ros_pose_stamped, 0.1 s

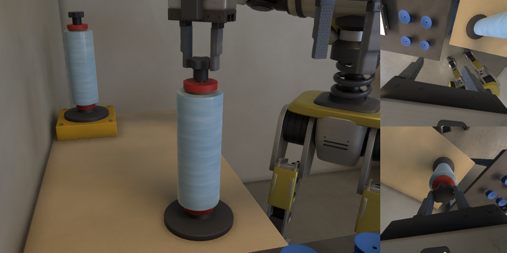R 402 -196 340, 0 0 -100, -4 100 0, 45. L 447 49 382, 0 0 -100, -71 -71 0, 93. Base. Camera 968 138 470, -79 -50 -36, -53 85 0
right_pose: {position: {x: 0.4021, y: -0.1961, z: 0.3400}, orientation: {x: -0.020, y: 1.000, z: 0.001, w: 0.001}}
right_gripper: {position: 0.0454}
left_pose: {position: {x: 0.4469, y: 0.0491, z: 0.3817}, orientation: {x: 0.924, y: -0.382, z: 0.000, w: 0.001}}
left_gripper: {position: 0.0931}
base: {forward: 0.0000, left: 0.0000, turn_left: 0.000}

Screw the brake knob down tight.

right_pose: {position: {x: 0.4021, y: -0.1960, z: 0.3402}, orientation: {x: 0.210, y: 0.978, z: 0.000, w: 0.001}}
right_gripper: {position: 0.0323}
left_pose: {position: {x: 0.4469, y: 0.0490, z: 0.3815}, orientation: {x: 0.924, y: -0.382, z: 0.000, w: 0.001}}
